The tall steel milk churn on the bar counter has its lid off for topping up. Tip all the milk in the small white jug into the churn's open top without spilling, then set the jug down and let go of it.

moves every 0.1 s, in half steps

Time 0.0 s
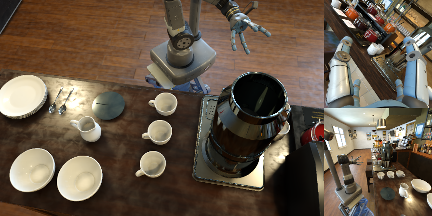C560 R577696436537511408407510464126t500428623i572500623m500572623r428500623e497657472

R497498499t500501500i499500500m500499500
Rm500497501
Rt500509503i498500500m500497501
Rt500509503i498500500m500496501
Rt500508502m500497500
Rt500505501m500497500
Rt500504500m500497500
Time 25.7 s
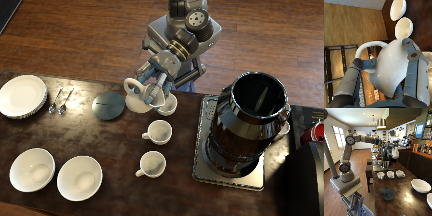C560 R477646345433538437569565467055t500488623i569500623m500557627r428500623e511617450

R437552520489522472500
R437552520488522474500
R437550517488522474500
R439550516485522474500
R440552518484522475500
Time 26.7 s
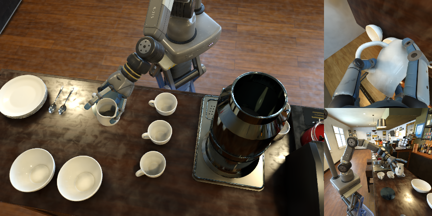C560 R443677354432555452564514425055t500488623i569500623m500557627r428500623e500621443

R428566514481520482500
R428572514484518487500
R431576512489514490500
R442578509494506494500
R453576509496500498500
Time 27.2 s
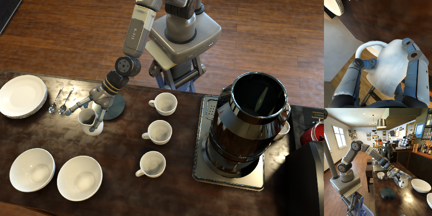C560 R424698356431556454553497416055t500488623i569500623m500557627r428500623e489629435

R471564507
R486550504500498500500
R495534503
R498522504
R499516503
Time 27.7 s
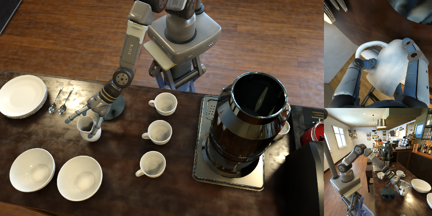C560 R419712357432556453555496416055t500488623i569500623m500557627r428500623e484636430

R499512503499500498500
hold
hold
R501496502
hold
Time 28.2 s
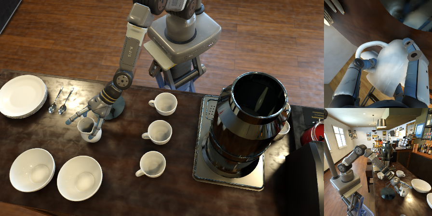C560 R419714357432557453554496416055t500488623i569500623m500557627r428500623e483637430

hold
hold
R502496503
R504496502
hold
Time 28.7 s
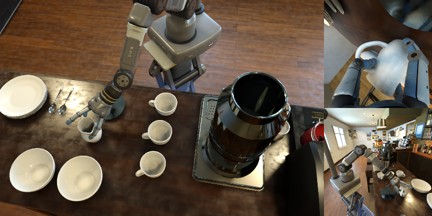C560 R419714357432557453554496416055t500488623i569500623m500557627r428500623e483636430

hold
hold
Rt500489500m500499501
Rt500492498m500496502
Rt500492498i501500500m500494502
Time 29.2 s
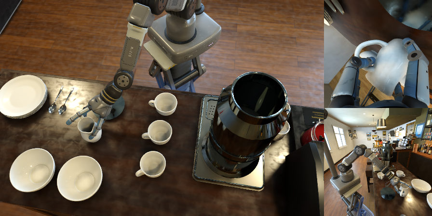C560 R420714357432556453554496416060t500482622i569500623m500556628r428500623e483636430

Rt500492498m500494502
Rt500496500m500496502
Rt500501501i499500501m500500501
Rt500506502i499500500m500507499
Rm500515496
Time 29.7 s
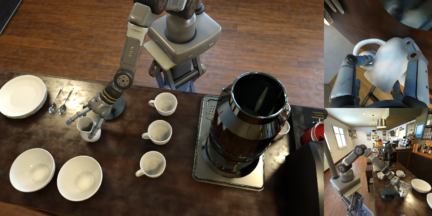C560 R420714357432557453554496416063t500479622i570500623m500555630r428500623e483636430

Rt500503501m500515496
Rm500515495
Rt500502500m500508497
Rt500501500m500503499
R501498502t500499500m500499500
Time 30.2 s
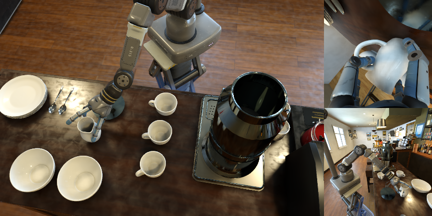C560 R420714357432557453554496416077t500482623i569500623m500573624r428500623e483636430

R510492508t500501499
R521484517t500501499
R534472526t500500499
R541460530t500501499
R549450535t500501499
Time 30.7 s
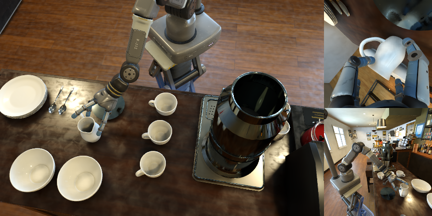C560 R426708362432556453555495416075t500482622i569500623m500571625r428500623e488630434

R550446537t500499500m500501499
R546450534t500498501
R537458528
R528470520t500498501m500501499
R517482515t500499501m500501499
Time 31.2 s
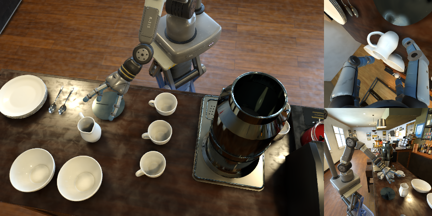C560 R438696370432556453555495416077t500481622i569500623m500572624r428500623e497620445

R508490509
hold
hold
hold
hold
